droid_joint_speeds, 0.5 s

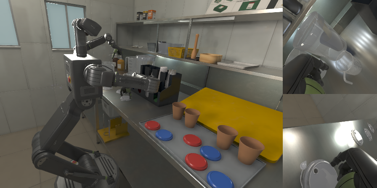R joints 80 23 -93 102 99 -51 -48, 377 62 20, 14 7 -99, -45 89 0, 51, tips 15 2 124, 14 92 125, 6 44 67, -10 41 60, -21 40 55. L joints 128 74 -100 94 85 -81 10, 487 452 297, 3 17 -99, -100 9 -1, 69, tips 15 12 123, 15 -101 125, 6 -43 74, -9 -41 66, -21 -39 59. Torso joints 391. Base. Camera -211 -995 512, 54 76 -36, 83 -56 6

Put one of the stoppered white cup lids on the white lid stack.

[0.06, 0.00, 0.03, 0.03, 0.02, -0.05, 0.07, 0.62, 0.000, 0.000, 0.000, 0.000, 0.000, 0.000, 0.000, 0.000, -0.003, 0.000, 0.000, 0.000, 0.000, 0.000, 0.000, 0.00, 0.00, 0.00, 0.00, 0.00, 0.00, 0.00, 0.28, 0.000, 0.000, 0.000, 0.000, 0.000, 0.000, 0.000, 0.000, 0.000, 0.000, 0.000, 0.000, 0.000, 0.000, 0.000, 0.000, 0.000, 0.000, 0.000]
